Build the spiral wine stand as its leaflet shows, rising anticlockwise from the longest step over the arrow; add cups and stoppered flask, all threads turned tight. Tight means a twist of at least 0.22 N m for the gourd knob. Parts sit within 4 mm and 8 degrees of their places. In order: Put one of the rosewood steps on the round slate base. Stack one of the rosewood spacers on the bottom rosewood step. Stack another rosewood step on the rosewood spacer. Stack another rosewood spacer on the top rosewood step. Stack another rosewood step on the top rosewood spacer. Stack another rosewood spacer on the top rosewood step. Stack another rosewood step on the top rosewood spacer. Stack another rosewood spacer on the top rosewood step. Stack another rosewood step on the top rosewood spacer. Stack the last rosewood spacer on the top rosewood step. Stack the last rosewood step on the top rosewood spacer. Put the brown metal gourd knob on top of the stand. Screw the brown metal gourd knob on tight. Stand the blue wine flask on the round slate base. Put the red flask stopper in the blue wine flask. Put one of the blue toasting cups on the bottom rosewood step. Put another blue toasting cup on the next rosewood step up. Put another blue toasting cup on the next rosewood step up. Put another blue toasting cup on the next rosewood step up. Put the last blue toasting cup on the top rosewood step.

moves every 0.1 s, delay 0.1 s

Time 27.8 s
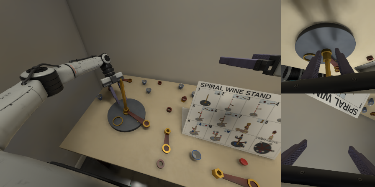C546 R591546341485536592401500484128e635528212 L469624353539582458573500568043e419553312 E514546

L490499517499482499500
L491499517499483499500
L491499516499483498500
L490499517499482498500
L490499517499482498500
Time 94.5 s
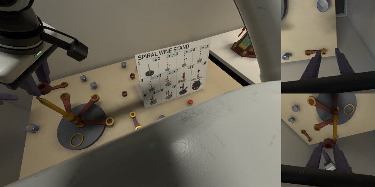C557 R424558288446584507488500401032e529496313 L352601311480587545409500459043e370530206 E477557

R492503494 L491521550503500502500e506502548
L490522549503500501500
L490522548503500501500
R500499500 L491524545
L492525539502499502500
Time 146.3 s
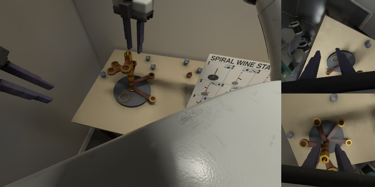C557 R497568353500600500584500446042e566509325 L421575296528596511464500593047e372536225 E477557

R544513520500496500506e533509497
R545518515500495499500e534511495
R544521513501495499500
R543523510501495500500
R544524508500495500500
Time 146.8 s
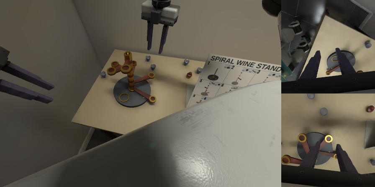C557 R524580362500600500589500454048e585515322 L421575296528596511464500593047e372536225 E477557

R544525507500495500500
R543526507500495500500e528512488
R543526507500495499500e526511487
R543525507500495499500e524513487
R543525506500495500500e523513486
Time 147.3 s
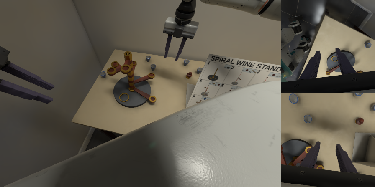C557 R546593366500600500593500463048e601523315 L421575296528596511464500593047e372536225 E477557

R543525507500495500500e520510486
R543526507500495500500
R543526507500495500500
R543527507500495500500
R541527507501495499500
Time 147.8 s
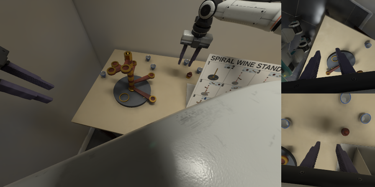C557 R570607370499600499596500472048e611529308 L421574296527596511464500593047e372536225 E477557

R539528506501496499500
R534527505500496500500
R522524504
R511520502
R504511501501499499500
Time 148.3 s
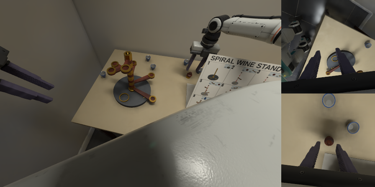C557 R585621373500600499597500478048e613533306 L421574296527596511464500593047e372536225 E477557

hold
R499500500
hold
R500501500
R500507500
R500515501e497499504
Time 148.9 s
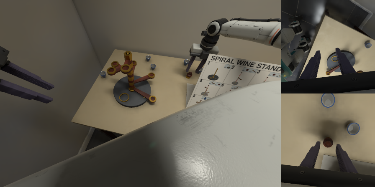C557 R585623373500600500598500478048e613534306 L421574296527596511464500593047e372536225 E477557

R500518501
R500517500
R501515499
R500511500
R500506500
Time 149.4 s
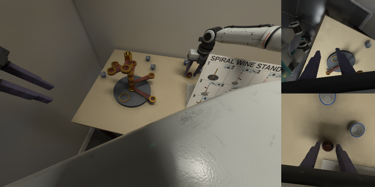C557 R585631373500600500598500478048e611536308 L421575296527596511464500593047e372536225 E477557

hold
hold
R500500500500500501460
R500500500500500501460
R500500500500501500460
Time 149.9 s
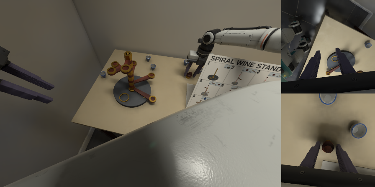C557 R585632373500600500598500478048e611536308 L421575296527596511464500593047e372536225 E477557

hold
R500500500500500500460
R500501500500500500490
R500501500500500500490
R500501500500500500490
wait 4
R497488499500499500500
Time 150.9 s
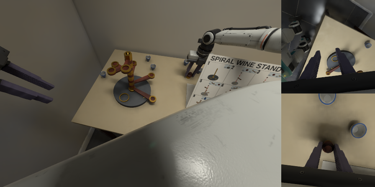C557 R585632373500600500598500478034e611536308 L421575296527596511464500593047e372536225 E477557

R492475498500497500500
R481466495500494500500
R472463491499491500500
R466463489499489500500
R462465488499489500500
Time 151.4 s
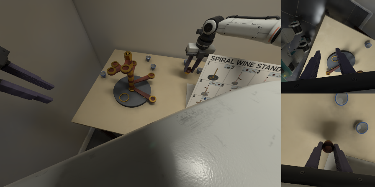C557 R573615369500600500600500491034e612532307 L421575296527596511464500593047e372536225 E477557

R460466488500488500500e492488507
R460467488500488500500e490488509
R460468488499488500500e488489510
R460469488499487501500e484487512
R459468488500487501500
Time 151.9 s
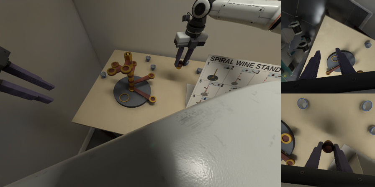C557 R549595362500600500599500517034e606525311 L421574296527596511464500593047e372536225 E477557

R459468487500488500500
R459468487499488500500
R460468488499487500500
R460468488500487500500
R459468488500488501500e472481511
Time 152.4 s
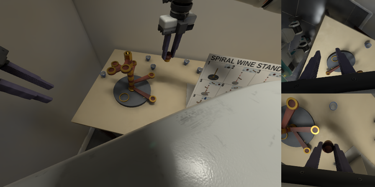C557 R529578355500600500592499538034e594517318 L421574296527596511464500593047e372536225 E477557

R459468488500488501500
R460469488500488500500
R459470488500487500500
R458469488500487500500
R458471487500488500500e463482503
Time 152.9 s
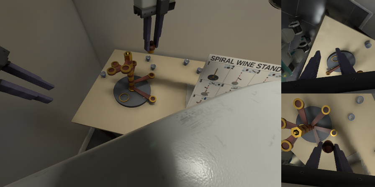C557 R506561348500600500581500559034e575508323 L421575296527596511464500593047e372536225 E477557

R459474487500488501500e463482500
R463482489500489501500e467488499
R469492491500492500500
R478503494500495500500
R486510496500496501500
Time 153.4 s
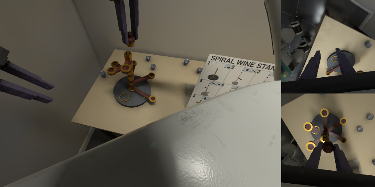C557 R487555342501600500569500573034e558503323 L421574296527596511464500593047e373536225 E477557

R494508498
hold
R500500500
R500500500
R500501500
R500504500
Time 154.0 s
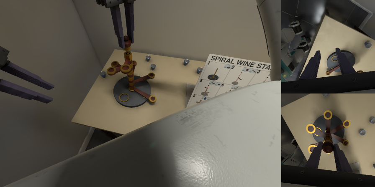C557 R486556342500600500568500574034e558504323 L421574296527596511464500593047e372536225 E477557

R500506500
R500507500
R500506500
R500504500
R500503500
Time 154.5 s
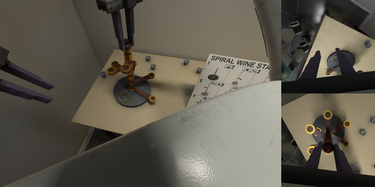C557 R486559342500600500568500574034e558505324 L421574296527596511464500593047e372536225 E477557

R501503500
R501503500
R500502500
hold
hold
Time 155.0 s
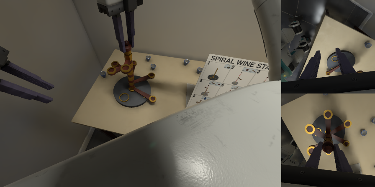C557 R486561342500600500568500574034e558506324 L421574296527596511464500593047e372536225 E477557

R500501500500508500500
R500500501500518500500e500494498
R500500501500533500500
R500500501500546500500
R500500501500552500500e499492497
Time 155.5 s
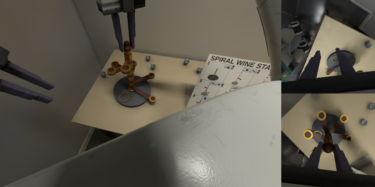C557 R486561342500600500594500534034e558504324 L421575296527596511464500593047e372536225 E477557

R500500501500553500500
R500500501500553500500e499491496
R500500501500552500500
R500500501500552500500e499491496
R500500501500553500500
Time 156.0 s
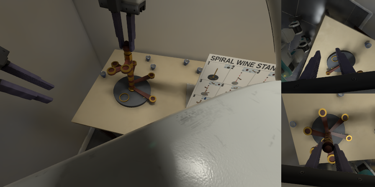C557 R486561342500600500579500439034e558499321 L421575296527596511464500593047e372536225 E477557

R500500501500553500500e499491496
R500500501500553500500
R500500501500553500500e498490494
R500500501500553500500
R500500501500553500500e498490494
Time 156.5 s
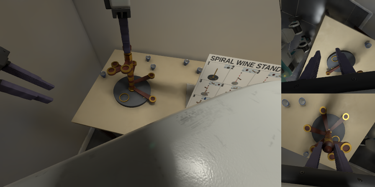C557 R486561342500600500480500402034e558494319 L421575296527596511464500593047e372536225 E477557

R500500500500553500500
R500500500500553500500e498489493
R500500501500552500500
R500500501500552500500e497489492
R500500501500553500500
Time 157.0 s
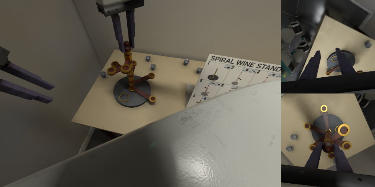C557 R486561342500600500406500465034e556489315 L421575296527596511464500593047e372536225 E477557

R500500501500553500500
R500500501500553500500e500496497
R500499501500553500500e502501501
R500499501500552500500
R500499501500552500500e501500500
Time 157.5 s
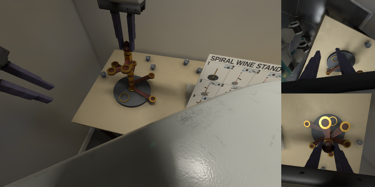C557 R486561342500600500420500561034e555487314 L421575296527596511464500593047e372536225 E477557

R500499501501553500500
R500499501501553500500e501500500
R500499501500553500500
R500499501500553500500
R500500500500549500510e492484487
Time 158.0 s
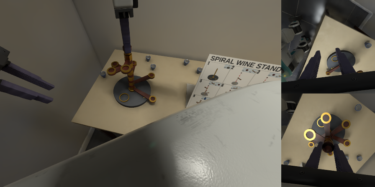C557 R486561342500600500509500600034e555486313 L421575296527596511464500593047e372536225 E477557

R500500500500533500500e488479482
Re490485485
R500499500500483500500e501502501
R500499500500458499500e511519517
R501501501500448500500
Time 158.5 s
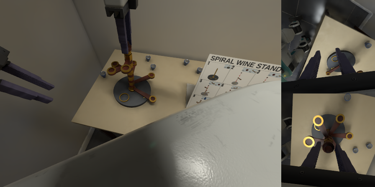C557 R486561342500600500498500600044e554484311 L421575296527596511464500593047e372536225 E477557

R501501501500446500500
R500500500500446500500
R499500499500446500500e503510507
R500500500500447500500
R500500500500447500500
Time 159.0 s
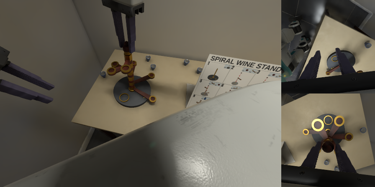C557 R486561342500600500409500541044e557491317 L421575296527596511464500593047e372536225 E477557

R500500500500446500500e502509505
R500500500500446500500
R500500500500446500500
R500501500500446500500e501509505
R500501500500446500500
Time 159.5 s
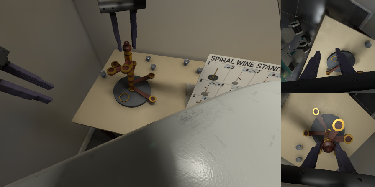C557 R486561342500600500413500451044e558497320 L421575296527596511464500593047e372536225 E477557

R500500500500446500500e500507504
R500500500501447500500e500503502
R500499500501447500500
R500500500500446500500e499506503
R500501500500446500500
